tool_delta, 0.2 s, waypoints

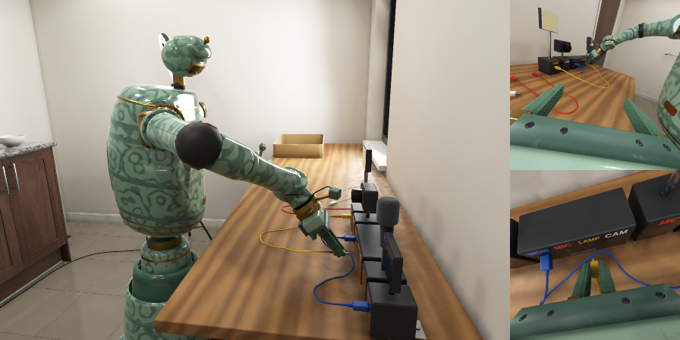R 202 416 821, 58 80 -12, -20 0 -98, 15. L 33 353 1343, 21 8 -97, -98 0 -21, 110. Base. Camera 468, -1 24 97, 100 3 0

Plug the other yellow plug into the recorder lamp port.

R503500502500500500486 L500500500 B500500500
